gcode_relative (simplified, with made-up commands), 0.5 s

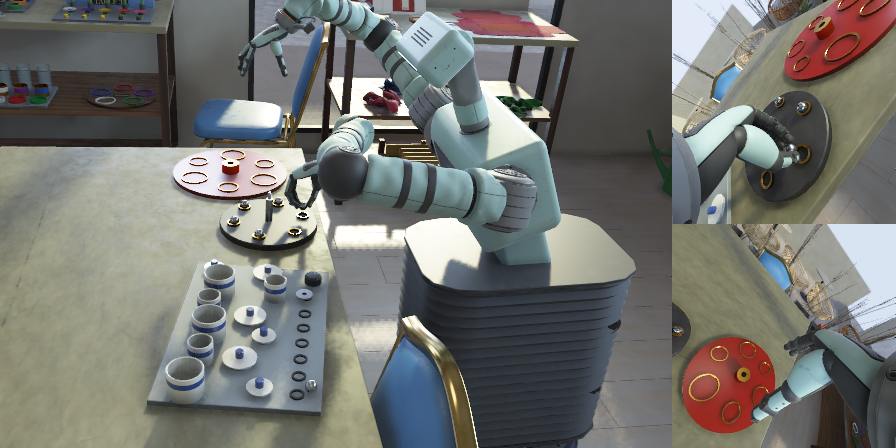R 556 -335 274, 0 0 -100, 100 0 0, 81, tips 13 -10 103, 18 89 104, 3 90 105. L 479 -88 53, 0 0 -100, -98 22 0, 13, tips 13 -27 104, 18 -52 105, 3 -53 105. Base. Camera 675 1303 765, -17 -86 -48, -99 16 7

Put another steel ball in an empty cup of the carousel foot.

T2 G91 G1 X-0.5 Y-0.2 Z-17.9 A0.0 B0.0 C0.0 S12.8
T2 M100 (thumb) -0.9 11.3 2.8
T2 M100 (index) 0.2 -7.0 2.0
T2 M100 (middle) 0.3 -4.1 1.0
